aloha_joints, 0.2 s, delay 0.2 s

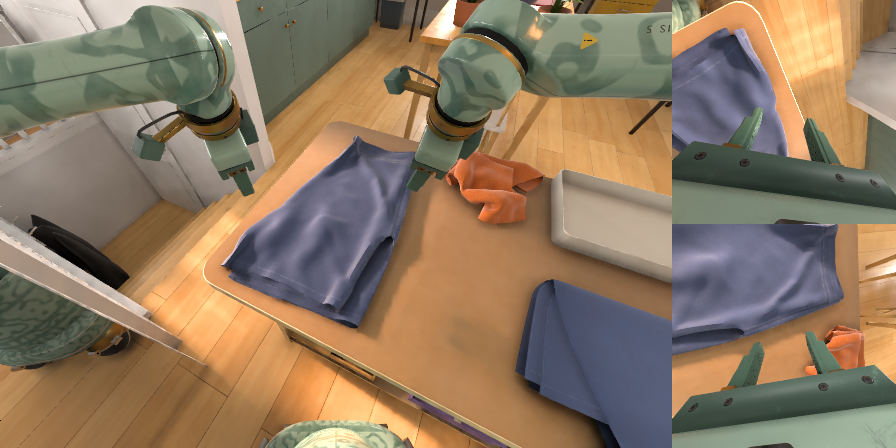R joints 119 38 -102 114 -126 93 -18, 534 -143 163, 35 1 -94, 86 -40 32, 59. L joints 106 39 -88 110 116 -113 45, 531 165 152, 26 7 -96, 86 44 26, 58. Torso joints 237. Base. Head 0 53. Camera 185 0 463, 61 0 -80, 0 -100 0
[1.856, 0.675, -1.531, 1.923, 2.023, -1.971, 0.784, 0.53, 2.080, 0.665, -1.780, 1.982, -2.204, 1.619, -0.306, 0.54, 0.237, 0.000, 0.000, 0.000, 0.001, 0.919]

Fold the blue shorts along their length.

[1.770, 0.713, -1.480, 1.984, 2.059, -1.985, 0.560, 0.60, 2.026, 0.614, -1.727, 2.138, -2.187, 1.637, -0.132, 0.56, 0.236, 0.000, 0.000, 0.000, 0.001, 0.918]
